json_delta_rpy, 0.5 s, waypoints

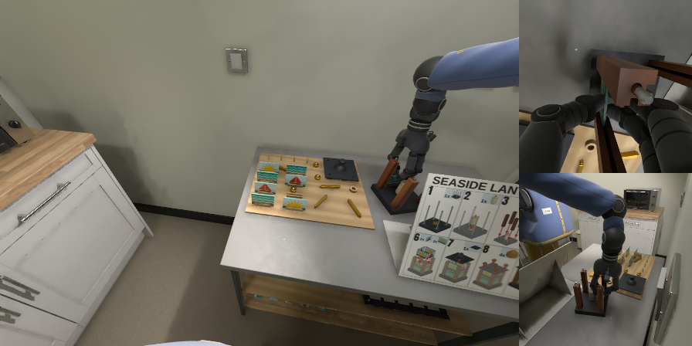R 833 -297 88, -15 -6 -99, -87 -46 17, 0, tips 0 -11 176, 15 11 178, -15 10 178. Base. Camera 136 21 610, 70 24 -68, 32 -95 0

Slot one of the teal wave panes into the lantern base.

{"arm": {"position": {"x": -0.1, "y": -0.2, "z": -0.9}, "rotation": {"roll": 0.0, "pitch": 0.1, "yaw": 0.0}, "grip": 0.05, "thumb": {"thumb_x": 0.0, "thumb_y": -3.8, "thumb_z": 0.2}, "index": {"index_x": 0.0, "index_y": 4.0, "index_z": 0.3}, "middle": {"middle_x": 0.0, "middle_y": 4.0, "middle_z": 0.4}}}
